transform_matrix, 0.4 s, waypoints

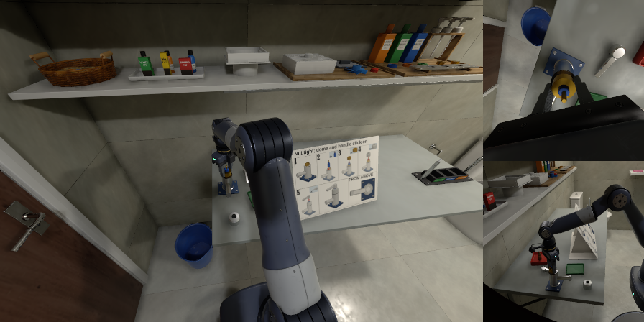R 597 84 118, -1 -1 -100, 61 -79 0, 41. Base. Head -12 40. Camera 25 136 667, 74 -16 -65, -21 -98 0
matrix: 0.791 0.612 -0.010 0.597 0.612 -0.791 -0.005 0.084 -0.011 -0.002 -1.000 0.118; gripper: 0.041
base: 0.000 0.000 0.000
head: -0.210 0.705

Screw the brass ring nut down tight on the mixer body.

matrix: 0.801 0.599 -0.010 0.597 0.599 -0.801 -0.005 0.083 -0.011 -0.002 -1.000 0.119; gripper: 0.062
base: 0.000 0.000 -0.001
head: -0.212 0.705
